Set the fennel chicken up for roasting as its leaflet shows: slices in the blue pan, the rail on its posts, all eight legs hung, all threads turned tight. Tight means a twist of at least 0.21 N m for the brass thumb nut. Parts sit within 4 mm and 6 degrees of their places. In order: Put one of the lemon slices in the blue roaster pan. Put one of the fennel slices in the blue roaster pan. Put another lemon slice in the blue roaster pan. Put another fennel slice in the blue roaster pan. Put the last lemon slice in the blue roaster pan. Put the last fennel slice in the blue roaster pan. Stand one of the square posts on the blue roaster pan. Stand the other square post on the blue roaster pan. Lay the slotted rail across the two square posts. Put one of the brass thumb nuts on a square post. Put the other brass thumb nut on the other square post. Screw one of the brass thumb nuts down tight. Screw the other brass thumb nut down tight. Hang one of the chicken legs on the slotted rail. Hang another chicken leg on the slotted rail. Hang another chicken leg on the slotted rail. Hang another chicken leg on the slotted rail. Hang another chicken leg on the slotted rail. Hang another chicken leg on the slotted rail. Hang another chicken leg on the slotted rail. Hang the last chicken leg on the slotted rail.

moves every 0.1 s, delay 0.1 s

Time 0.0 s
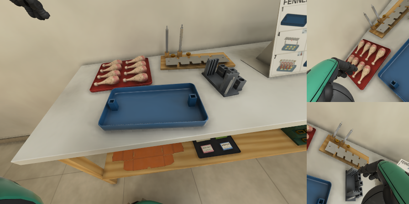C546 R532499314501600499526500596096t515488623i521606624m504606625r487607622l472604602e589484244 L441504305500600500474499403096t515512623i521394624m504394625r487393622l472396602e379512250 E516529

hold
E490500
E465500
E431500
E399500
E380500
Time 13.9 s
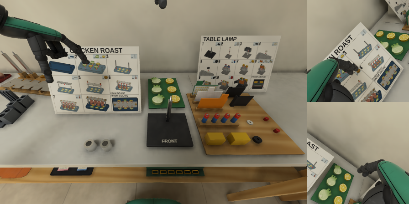C545 R507503333501600500500500600096t515488623i523606624m506606625r490540566l479539560e578494280 L439542324513599495458501409096t515512623i523394624m506394625r490460566l479461560e379540248 E500534

L541511508504513506500e513498526
L533509505503511506500e512497522
L525506503503508505500e509496515
L517504502502506503500e506497510
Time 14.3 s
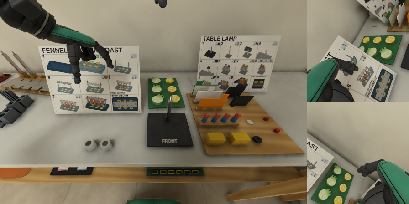C545 R507503332501600500500500600096t515488623i523606624m506606625r490540566l479539560e577494280 L456547328502600498439500421096t515512623i523394624m506394625r490460566l479461560e385539260 E500534

L509501500
hold
hold
L499500500
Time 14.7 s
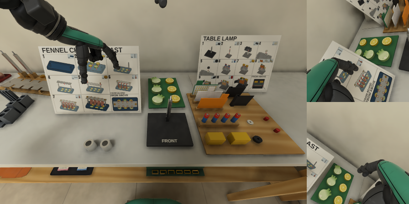C545 R507503332501600500500500600096t515488623i523606624m506606625r490540566l479539560e577494280 L460547329500600500436500423096t515512623i523394624m506394625r490460566l479461560e386538262 E500534

hold
hold
R498501499499500502500
R495503498498499505500
R490504497496499509500e504503501
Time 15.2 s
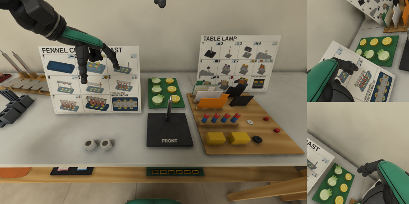C545 R507503332500600499500501600096t515488623i523606624m506606625r490540566l479539560e577494280 L460548329500600500436500423096t515512623i523394624m506394625r490460566l479461560e386538262 E500534

R486505495494499513500e505504501
R482505492492499517500e507507502
R478506490489499521500e509509502
R475503487486499525500e510509502
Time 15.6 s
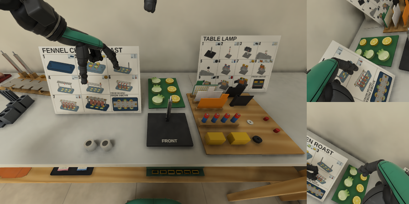C545 R500506329480597489497510599096t515488623i523606624m506606625r490540566l479539560e579496281 L460548329500600500436500423096t515512623i523394624m506394625r490460566l479461560e386538262 E500534

R472499483483500528500e512512502
R472493480479502532500e513515503
R472486479475504535500e514517503
R475478479470505538500e516518502
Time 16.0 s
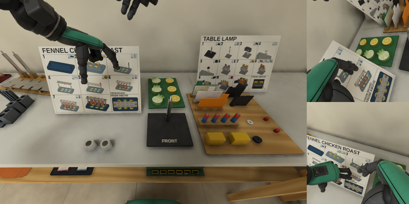C545 R487504321443575467489533594096t515488623i523606624m506606625r490540566l479539560e584501282 L460548329500600500436500423096t515512623i523394624m506394625r490460566l479461560e386538262 E500534

R480468480465506539500e516518501
R488460484459507540500e518521500
R497452492454508541500e519523499
R507447501449509541500e520522498
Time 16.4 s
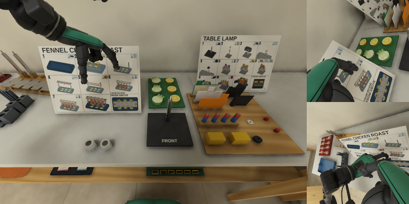C545 R478488313414512451470565570096t515488623i523606624m506606625r490540566l479539560e590508283 L460548329500600500436500423096t515512623i523394624m506394625r490460566l479461560e386538262 E500534

R518447513444509541500e520524496
R529450525439508540500e519523495
R540458539436506540500e520525493
R549470550433505540500e519524492
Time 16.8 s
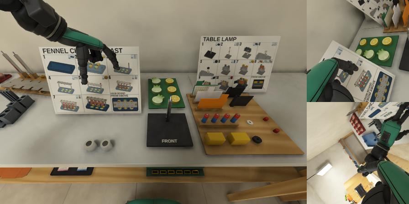C545 R486464321425436486434574515096t515488623i523606624m506606625r490540566l479539560e598517281 L460548329500600500436500423096t515512623i523394624m506394625r490460566l479461560e386538262 E500534

R555487558431503539500e519523490
R559506561430502539500e518522489
R559525561430502539500e518522487
R557545557430502539500e518522486
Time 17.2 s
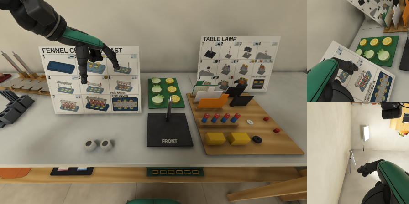C545 R510460348466430563406518470096t515488623i523606624m506606625r490540566l479539560e606525277 L460548329500600500436500423096t515512623i523394624m506394625r490460566l479461560e386538262 E500534

R553560549431502539500e517521485
R547575538432503538500e515519485
R541581525434505536500e514515484
R535585512436508531500e512513486
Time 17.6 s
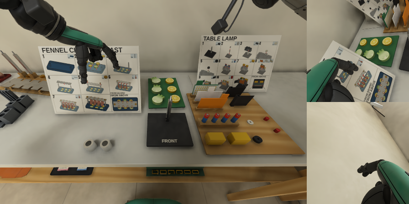C545 R531489368489505599417445493096t515488623i523606624m506606625r490540566l479539560e612533271 L460548329500600500436500423096t515512623i523394624m506394625r490460566l479461560e386538262 E500534

R529582499441510525500e509511488
R524575489447511519500e507508490
R521565481453511514500e506505491
R519557476458510510500e504505494
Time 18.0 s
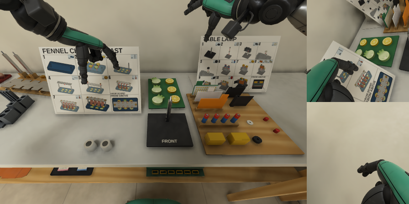C545 R543525366487572568442439554096t515488623i523606624m506606625r490540566l479539560e617538266 L460548329500600500436500423096t515512623i523394624m506394625r490460566l479461560e386538262 E500534

R518545474463509506500e503503496
R519535474468509502500e502502497
R521524477474508498500e501501499
R522515480480507496500e500499500
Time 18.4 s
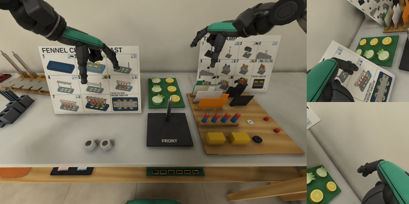C545 R551543354487596527455470584096t515488623i523606624m506606625r490540566l479539560e618540263 L460548329500600500436500423096t515512623i523394624m506394625r490460566l479461560e386538262 E500534

R522510484484506495500e500499500
R521505487488505494500e500498500
R518503490491504494500e499499501
R515501492493503495500
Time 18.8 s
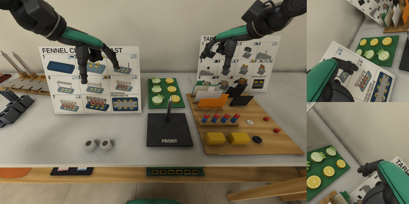C545 R560548347495600507461492592096t515488623i523606624m506606625r490540566l479539560e619539263 L460548329500600500436500423096t515512623i523394624m506394625r490460566l479461560e386538262 E500534

R511500494495502497500
R508499496496502498500
hold
hold
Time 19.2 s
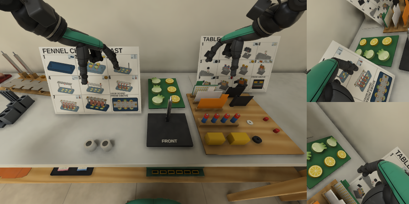C545 R564548345499600500464500593096t515488623i523606624m506606625r490540566l479539560e619539263 L460548329500600500436500423096t515512623i523394624m506394625r490460566l479461560e386538262 E500534

R500500500
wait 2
R494490502t500505501i500492501m500495500 L510502504t500495501i500508501m500505500
R487480505500500499500t500510501i500486501m500489500 L522504508500501500500t500490501i500514501m500511500
R478467509t500511501i501486501m500488500 L537507514t500489501i501514501m500512500
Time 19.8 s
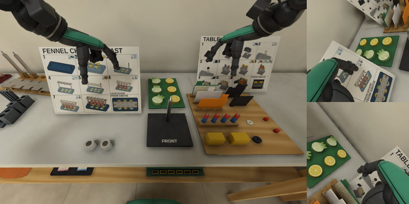C545 R564547345499600500464500593096t515489623i523603625m506605625r490540566l479539560e618539264 L461548329500600500437500423096t515511623i523397625m506395625r490460566l479461560e387539264 E500534

R474461510t500511500i501496500m500488500 L546509518500501500500t500487500i501505500m500512500
R476463509t500505500i500497500m500495500 L552510520501502500500t500495500i500504500m500505500
R482473506t500501500i499500500m501500500 L554510520t500495500i500503500m500505500
R491486503t500508501i500494500m500497500r500500499l500500499 L554510519501501500500t500495500
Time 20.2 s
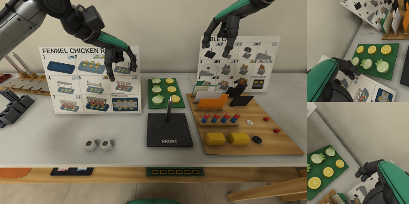C545 R555534348500600500464500593075t515502624i524592626m506592625r490540566l479539560e609533275 L475551335500600499435499424074t515498624i524409626m506409625r490460566l479461560e399540276 E500534

Rt500502500i500499500m500498500r500500499 L554511519501501500500t500486500i500505500m500506499r500499498l500499498
Rt500507500i500498500m500496500 L553514520501501500500t500497500i500501500m500502500r500499500l500499500e541499523
R500500499t500498500i500502500m500499500r500500501 L552519519501501500500t500503500m501500500e540500519
Rt500498500i500501500m500501500r500500501 L547526518501502500500i500498500r500500501l500500501
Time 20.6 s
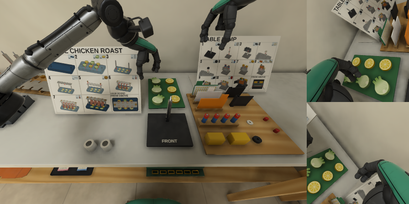C545 R552529349501600500464500593067t515506625i524588626m506589625r490540565l478539559e606531277 L500557344500600499433499425059t515488624i524414626m506414625r490460565l479461559e416540288 E500534

Rm500501500 L543531517m500499500
L539538515501501499500
L536542513501501499500
L533545512
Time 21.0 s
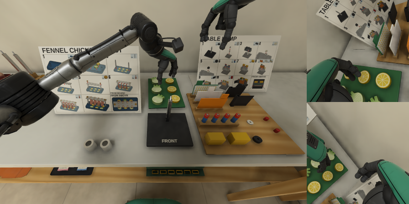C545 R552529349501600500464500593070t515505625i524589626m506589625r490540566l478539559e606531277 L518569351499600499432499427066t515494624i524412626m506412625r490460566l478460560e431543293 E500534

L530544512501501499500
L524536510
L517526507501501500500
L509513503
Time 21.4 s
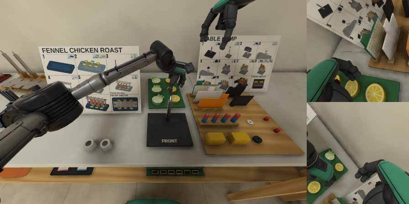C545 R552529349501600500464500593070t515504625i524589626m506589625r490540566l478539559e606531277 L529584355500600499431499428067t515494624i524412626m506412625r490460566l478460560e443550293 E500534

hold
L499500500
hold
L499501500
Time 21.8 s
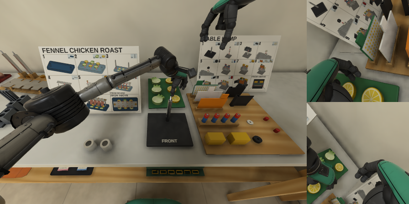C545 R552529349500600500464500593070t515504625i524589626m506589625r490540566l478539559e606531277 L533589357500600500430500428067t515494624i524412626m506412625r490460566l478460560e446551293 E500534

L498508499e496501500
L497516498e494505498
L496522497e494509497
L497524497t500497500i500502500m500503500
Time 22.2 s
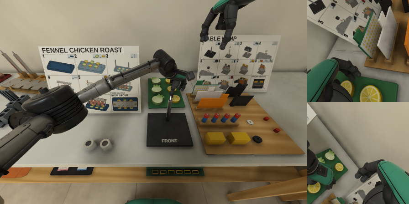C545 R552529349500600500464500593070t515504625i524589626m506589625r490540566l478539559e606531277 L532592356500600500430500428067t515494624i524412626m506412625r490460566l478460560e444552293 E500534

R500500500500500499500 L498521498t500495500i500507500m500505500
L499514499t500495500i500504500m500505500
L499507500t500495500i500504500m500505500
Lt500496500i500504500m500505500
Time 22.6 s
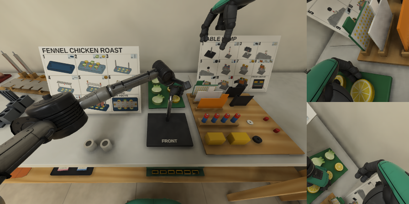C545 R552529349501600500464501593070t515504625i524589626m506589625r490540566l478539559e606531277 L531601356500600500430500428058t515490624i524417626m506417625r490460566l478460560e443556292 E500534

Lt500496500
Lt500498500i500501500m500501500
Lt500492499i500503499m500503499r500500498l501500499
Lt500486499i499506499m500506499r500500497l501500497
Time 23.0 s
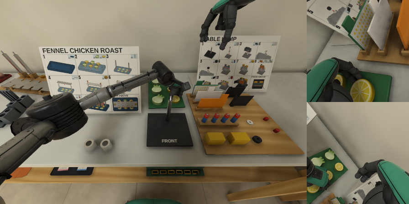C545 R552529349501600500464501593070t515504625i524589626m506589625r490540566l478539559e606531277 L531601356500600500430500428052t515488624i524420626m506421625r490460566l478460560e443556292 E500534

L500499500t501484498i499507499m500507499
L500491500t500489499i500506500m500506499r500500497l501500497
L498479499t500494499m500505500r500500497
L490465495500501499500t500497500i500503500l500500498
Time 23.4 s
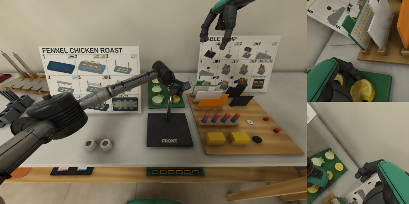C545 R552529349501600500464501593070t515504625i524589626m506589625r490540566l478539559e606531277 L531601356500600500430500428039t516479624i523424625m506425625r490460564l479460557e443555292 E500534

R499500499 L481456491500503499500t500498500r500500497l500500498
R494507500500498500500 L475452488500504500500t500499500r500499498l500499498e473482501
R487516501500497500500 L474451487500504500500m500502500l500499500e473480500
R480528502500495500500 L473452487499504500500t500499500i500501500r500499501l500500501
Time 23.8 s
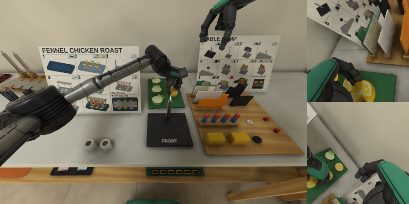C545 R551530349501600500463501593070t515504625i524589626m506589625r490540566l478539559e606531277 L525584353500600501428501431039t515480624i523426625m506427625r490460560l479460554e435550292 E500534

R474535502501494500500 L472452487499504500500r500500502l500501502
R471540503500493500500 L470454485499505500500r500500503l500501502
R469541503500492501500 L466458483500505500500t500498500l500500502
R469542503500492501500e493516504 L460466481499505501500r500500502
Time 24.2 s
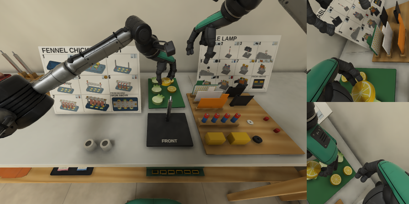C545 R542543350501600500456501590070t515504625i524589626m506589625r490540566l478539559e605537278 L513565347501600501424501435041t515482624i524426625m506426625r490459562l478460556e425543291 E500534

R469542502501493500500 L455474480499504501500m500501500l501500502
R469542502500493500500 L451483478499504500500i500501500
R469542502500492501500 L449492476499505500500r500500501e457501474
R469541503500492501500 L448498476499505500500
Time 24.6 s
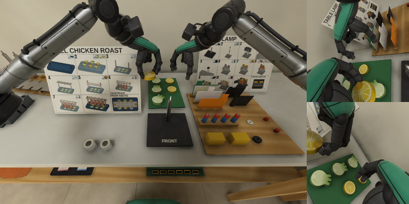C545 R529561351501600500446501584070t515504625i524589626m506589625r490540566l478539559e601545281 L496554339501600501421501439042t515483625i524426625m506426626r490459564l479460558e410541285 E500534

R470541503501493500500 L448500476499504500500
R470541502501493500500 L449502476499504500500t500498500
R472539502500493500500 L449503476499504501500
R477532502500494501500 L449504476499504501500
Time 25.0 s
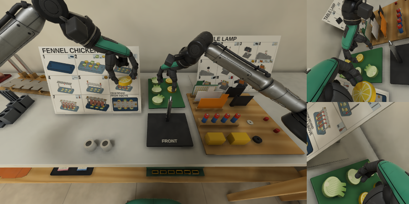C545 R518576353501600500438500579070t515504625i524589626m506589625r490540566l478539559e595552283 L477554331501600501418501443042t515483625i524425625m506426626r490459564l479460558e394543271 E500534

R484522501501496501500 L451503477499504500500
R492511500 L461503481500503500500
L472502486500503500500
L485501493
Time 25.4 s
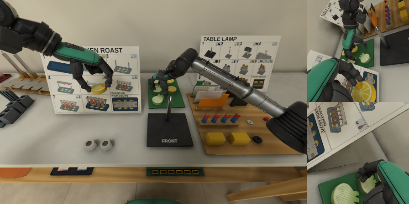C545 R509588353500600500433500574070t515504625i524589626m506589625r490540566l478539559e590557284 L457555321501600501415501448043t515484625i524426625m506426626r490459564l479460558e382542254 E500534

hold
hold
L500500500499500501500
hold
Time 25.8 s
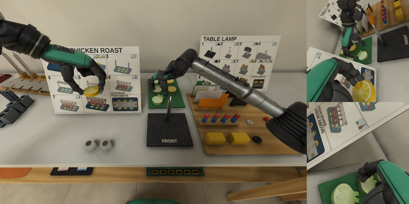C545 R509588353500600501433500574070t515504625i524589626m506589625r490540566l478539559e590557284 L452556319501600501414501450043t515484625i524426625m506426626r490459564l479460558e380541250 E500534

hold
R498507499
R497516498500499500500
R496523497e500506498
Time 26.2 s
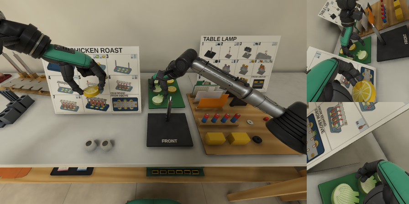C545 R509589353500600501433500574070t515504625i524589626m506589625r490540566l478539559e590557284 L452556319500600500414500450043t515484625i524426625m506426626r490459564l479460558e380541250 E500534

R497523498500499500500t500502500i500498500m500497500
R498519499t500507500i500493500m500492500
R499513499t500511500i500489500m500488500
R500507499t500511500i500489500m500489500
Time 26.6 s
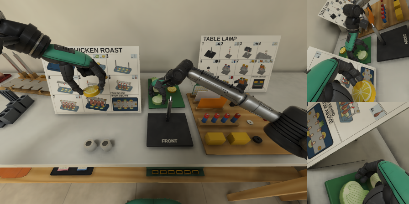C545 R507598352500600500432500573065t515507625i524587626m506586625r490540566l478539559e590560283 L452556319500600500414500450043t515484625i524426625m506426626r490459564l479460558e380541250 E500534

Rt500503500i500495500m500495500
Rt500500499i500500499m500499500
Rt500505499i500498499m500497499r500500499
Rt500510499i500496499m500496498r500500497l501500497
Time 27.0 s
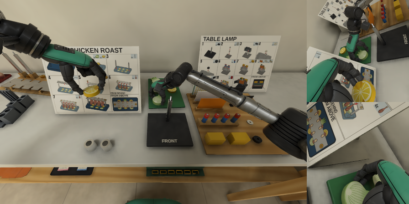C545 R507600352500600501432500573053t515511625i524579626m506580626r490540566l478539559e590561283 L452556319500600500414500450043t515484625i524426625m506426626r490459564l479460558e380541250 E500534

Rt500512500m500494499
R500498500t500513499i499494500m500493499r500500497
R500490500r500500497l501501497
R501479499500498500500
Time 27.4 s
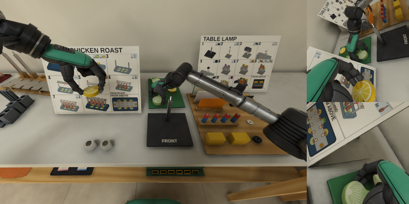C545 R507600352500600500432500573051t515513624i524579625m506580625r490540563l479539557e590560283 L452556319500600500414500450043t515484625i524426625m506426626r490459564l479460558e380541250 E500534

R506465495500493500500t501511499m500493499r500500497
R510456490500488500500r500500497l500500498
R514450487500485500500
R515449485499483500500r500501497l500500498
